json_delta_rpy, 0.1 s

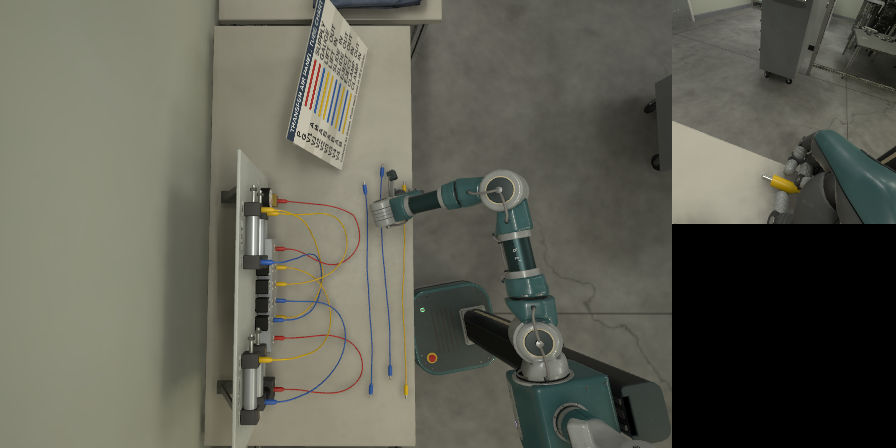R 216 -602 -1, 2 -42 -91, -98 19 -11, 10, tips 17 29 106, 18 65 108, 6 43 74, -10 40 66, -22 39 59. Camera 467 -437 1320, -1 -7 -100, -98 18 0

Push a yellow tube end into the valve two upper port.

{"arm": {"grip": 0.05, "index": {"index_x": 0.0, "index_y": -1.2, "index_z": 0.0}}}
